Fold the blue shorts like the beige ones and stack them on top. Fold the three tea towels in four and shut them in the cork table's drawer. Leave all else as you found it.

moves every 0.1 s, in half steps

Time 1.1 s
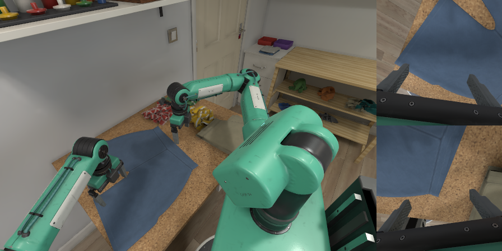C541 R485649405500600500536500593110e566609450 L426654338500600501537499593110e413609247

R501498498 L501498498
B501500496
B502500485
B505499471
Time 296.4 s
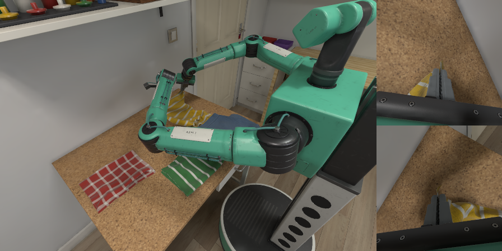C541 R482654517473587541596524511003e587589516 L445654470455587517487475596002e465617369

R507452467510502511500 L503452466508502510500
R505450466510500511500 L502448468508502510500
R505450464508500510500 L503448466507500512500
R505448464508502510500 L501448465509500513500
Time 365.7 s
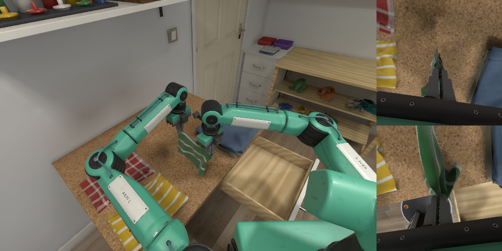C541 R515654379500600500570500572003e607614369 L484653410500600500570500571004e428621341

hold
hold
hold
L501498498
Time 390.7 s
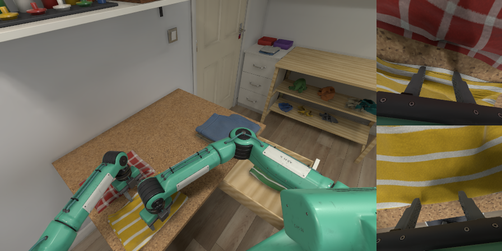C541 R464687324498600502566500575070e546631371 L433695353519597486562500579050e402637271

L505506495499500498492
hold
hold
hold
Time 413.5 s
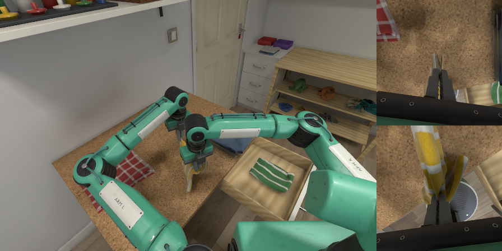C541 R501653358500600500592500540003e594609364 L484651397500600499592500540004e422620334

hold
hold
hold
hold
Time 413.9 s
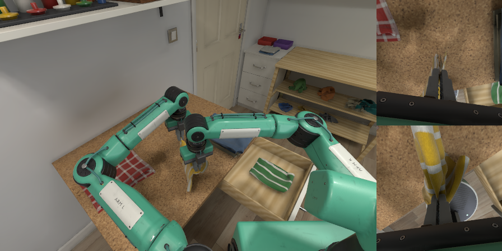C541 R501653358500600500592500540003e594609364 L484651397500600499592500540004e422620334

hold
hold
hold
hold
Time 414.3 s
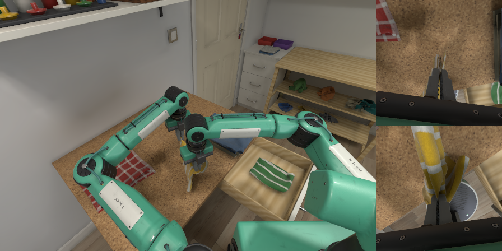C541 R501653358500600500592500540003e594609364 L484651397500600499592500540004e422620334

hold
hold
hold
hold
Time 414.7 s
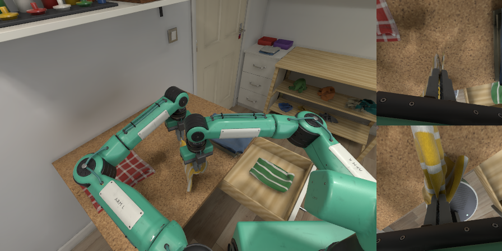C541 R501653358500600500592500540003e594609364 L484651397500600499592500540004e422620334

hold
hold
hold
hold
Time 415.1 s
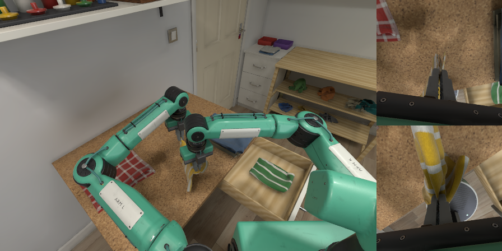C541 R501653358500600500592500540003e594609364 L484651397500600499592500540004e422620334

hold
hold
hold
R526498488499496502500 L520498487499496502500
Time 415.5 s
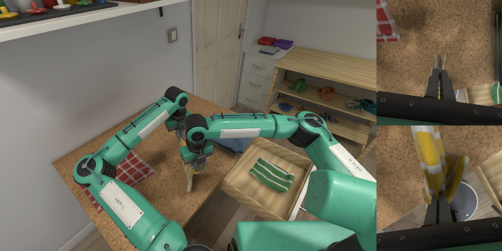C541 R501653358500600500592500540003e594609364 L484651397500600499592500540004e422620334

R551498480499490502500 L537498477499492502500e510484509
R564498478499490504500 L547496471499490504500e512476509
R562498477497490503500 L547496471499488504500e512476509
R560500475498490501500 L546498469499488504500e515486514
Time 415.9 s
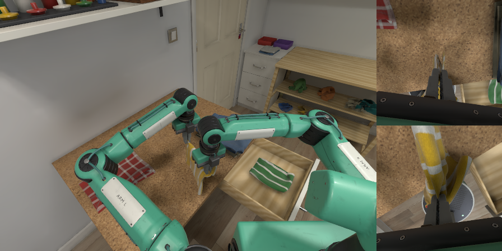C541 R513653354498600499589502546003e606610368 L493651392498600498589502546004e425616336

R559500474498488501500 L546498469499488504500
R560498475498488501500 L546498469499490502500
R560498475498490501500 L548498467499490502500
R561498473498490501500 L546498467499488504500
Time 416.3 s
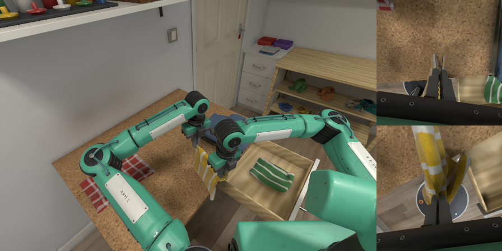C541 R524653350496600498585504552003e618612370 L501651386497600497585504552004e428614340

R561498473498490501500 L547498465499488504500
R561500473498488501500 L548498465499490504500
R562500471497488503500 L549498463499490504500e525486521
R564500467495490505500 L550498459497488505500e529462516
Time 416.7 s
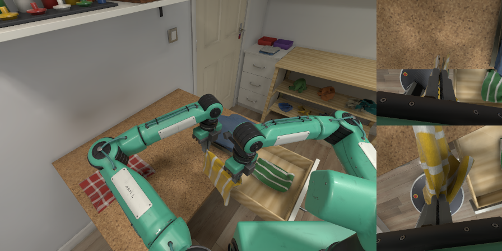C541 R538653344494600496580507560003e630615370 L513651378494600496580507559004e433612344

R569502465493490504500 L553500456496488507500e537454518
R572504463492488506500 L556502451494488509500
R572506461490488506500 L559506449494490509500
R568510462490488506500 L556510453494490509500
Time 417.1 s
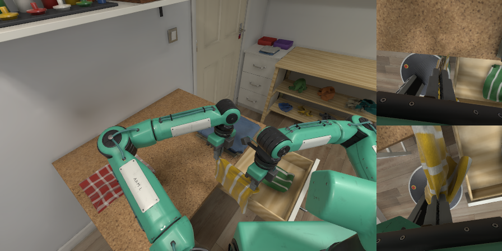C541 R553654337490599490574514565003e645620369 L524652369489599490574514565004e442604349

R564512463492488506500 L552510454494488509500
R554512469492490506500 L542512459494488509500
R541514478490490506500 L533514469494490507500
R529520485490492508500 L522520479492492508500
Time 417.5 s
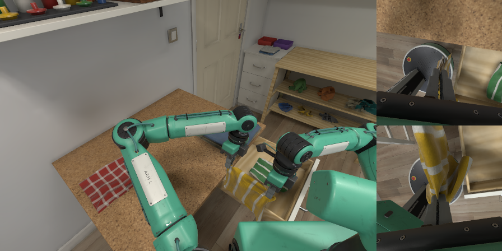C541 R564657331486598484568522570003e658627366 L534655360485598485568522570004e451603355

R521524489490496508500 L516524486490496508500
R517532492490498508500 L513532489490498508500
R515540491490498508500 L511542489491498510500
R514550493490496508500 L511550490491498510500
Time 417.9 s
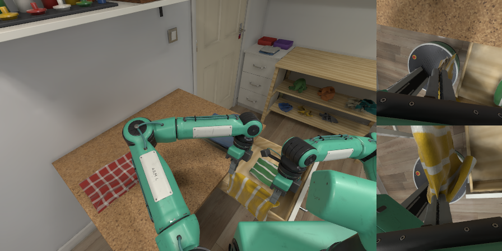C541 R568664329480595476565531570003e666637363 L537662358479595477564531570004e457606359

R512556493490496508500 L510558492491498510500
R510562494490498508500 L508564494492498508500
R507568496490498508500 L505570495492498508500
R503574495490498508500 L503574497492498508500e525536517
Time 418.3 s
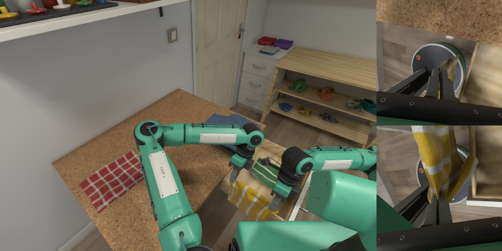C541 R571678329476592468561540568003e673650357 L539676357473592470561540568004e462613363

R502570494492498508500 L503572497492498508500e523540516
R501544496495498505500 L502544499495500505500e516528510
L501514498
R499500498500500500500
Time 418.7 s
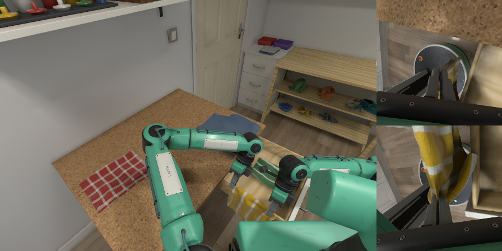C541 R571688328473589463559545567003e677658353 L539686356470589466559546567004e466619365

hold
R501498498
hold
L498498499
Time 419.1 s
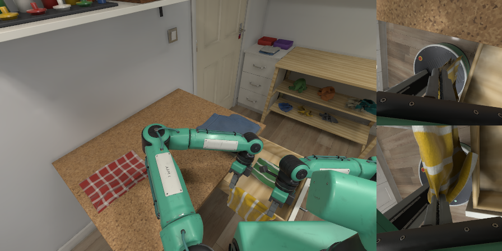C541 R571688328473589464559545567003e677658353 L539686356470589466559545567004e466618365

hold
L498498499
hold
hold
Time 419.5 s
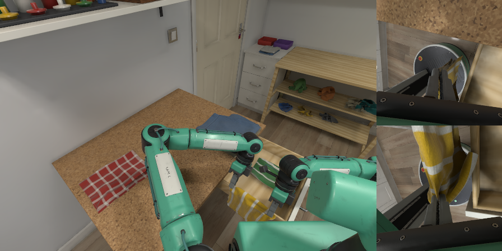C541 R571688328473589464559545567003e677658353 L539686357470589466559545567004e465618365

hold
hold
hold
hold
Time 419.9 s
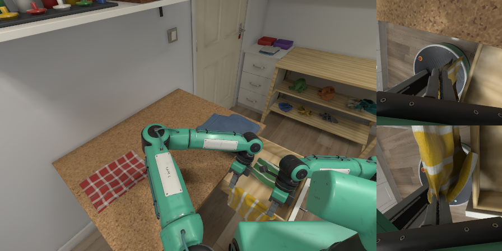C541 R571688328473589464559545567003e677658353 L539686357470589466559545567004e465618365

hold
hold
hold
hold
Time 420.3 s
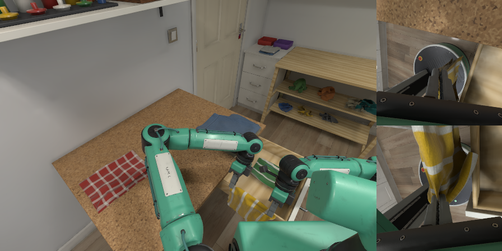C541 R571688328473589464559545567003e677658353 L539686357470589466559545567004e465618365

hold
R501494498 L498494499
R502466501505500497500e497470512 L499466502505500497500
R503438503508500492500 L503436503510500492500
R505428503511500490500 L503426503511500490500
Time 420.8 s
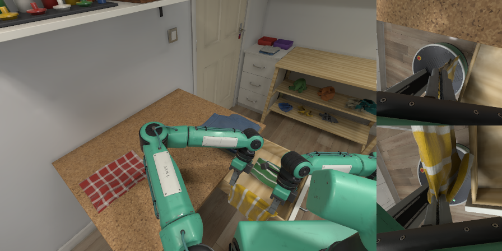C541 R571681329475591467560542568003e675652356 L539679357472591469560542568004e464614364

R507434506511500490500 L505432505511500490500
R508448508509500490500 L508448510510500492500
R510464511509500490500 L510464511510500492500
R514480516511500489500 L514478516511500490500
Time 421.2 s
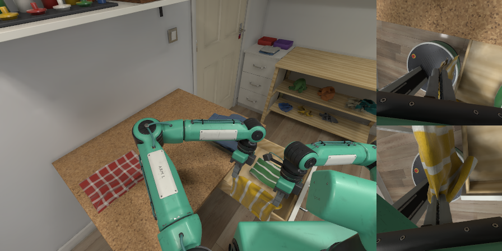C541 R573670331481595474563532571003e672641359 L541668359479595476563532571004e462608362

R521490522511502489500 L521490522511500489500
R531496531511504489500 L529496532513500489500
R539496541512504487500 L539496541513500489500
R547496550510504486500 L547496550513500489500
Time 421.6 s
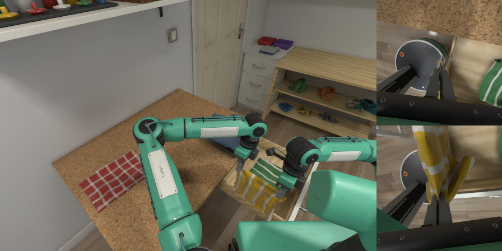C541 R578669337488598481566522572003e675637358 L546666365486598484564522573004e463608362

R552496555510504486500 L550496554513500489500
R555498560512504487500 L555498560514500487500
R556498562514502485500e538468475 L556498562514500487500e538500512
R558496563512502485500e536454474 L558496563513500489500
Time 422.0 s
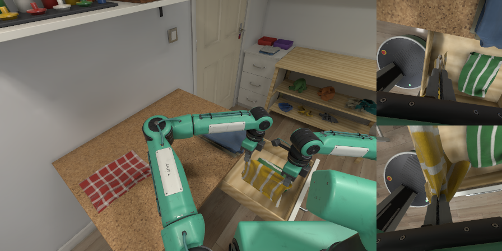C541 R589668350497599489570510571003e682632354 L557666378494600493566509575004e471608365

R556496560512504487500e534462474 L556496562515500490500
R555498560512504487500e527462476 L555498560516500488500
R551498557512504487500e522464479 L551498557514500487500
R546496553511504489500e519480482 L546498553513500489500
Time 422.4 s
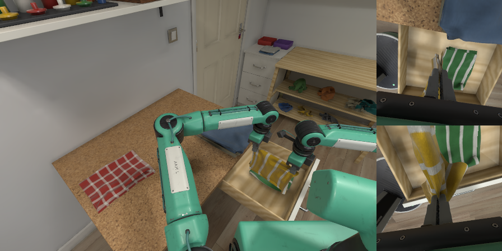C541 R603668365508600498572495569003e689623348 L571666393503600504566495575004e479609368

R544500551511504489500e514494487 L544500551511500490500
R545502549509502488500e511492489 L545504549511500490500
R543504549509502488500e512474487 L543506549511500489500
R543506549509504488500e509476488 L541508548513500489500
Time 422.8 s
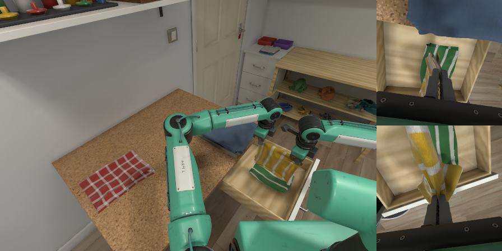C541 R613669376516599505573485567003e692620345 L581667405510599511565485574004e487611369

R541508548509504488500 L543508549513500491500
R541512548509502488500 L543512549511500490500
R543512549511502489500 L543514549511500490500
R543514549511504489500 L541514548511500489500
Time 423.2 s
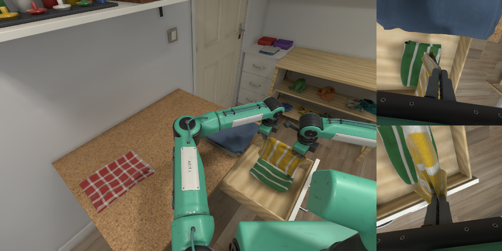C541 R622672387525596511573474564003e694620343 L590670416517597519564474572004e495615371

R542516546509504488500 L542514546511500489500
R540518546509502488500 L541518548513500491500
R541520548509502488500 L541518548513500491500
R541520548509502488500e499504502 L540520546511500490500e539520500
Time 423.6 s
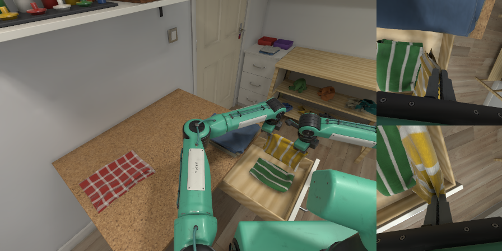C541 R632676398533593516571464560003e695622343 L600674426524593527562464570004e503620372

R539520548509504488500e499502502 L540520546511500489500
R539520548511504489500e497504503 L539522548511498489500
R536520543509502490500 L536522543511500490500
R522512526506500493500 L522512526
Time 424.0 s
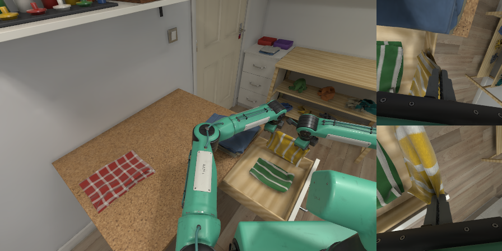C541 R641681408541589521569455556003e695622343 L608679437530589534559455567004e511625371

L506502508
L499496498502498499500
hold
hold
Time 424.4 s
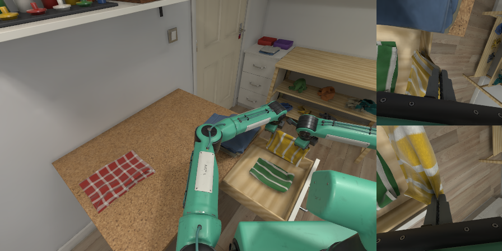C541 R642682409542588523569453555003e695623343 L610680438531588535558453566004e513626371

hold
hold
L497498497
R496496499
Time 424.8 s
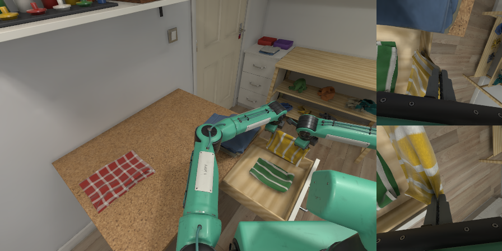C541 R642682409542588523569453555003e695623343 L610680438531588535558453566004e512626371

L497498497
hold
R499498498
hold
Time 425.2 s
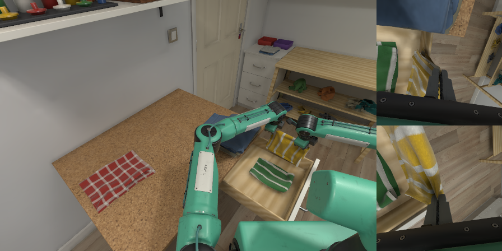C541 R641682410542588523569453555003e694623343 L609680438531588535558453566004e512626371

hold
hold
hold
hold
R499500498 L497498497
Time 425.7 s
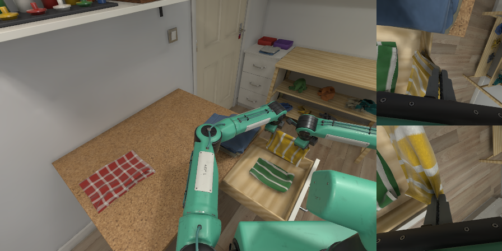C541 R641682409542588523569453555003e694623343 L609680438531588535558453566004e512626371

R497510495 L495512495
R494524490502498499500 L494526492502500499500
R493528488503496497500 L493530488
R490526485501494498500 L491526487502500499500
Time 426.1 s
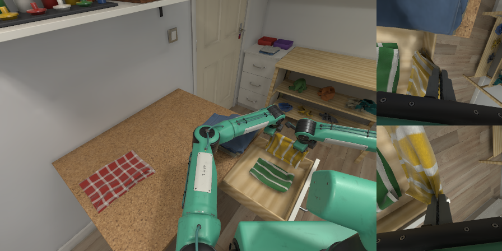C541 R641686408542587524568452556003e695625343 L609684436531588536558452566004e510628372

R488520484501496498500 L488524484
R485516479501496498500 L482520481501500498500
R481514476502496499500 L481516476
R478512474 L478514474502500499500e470502503
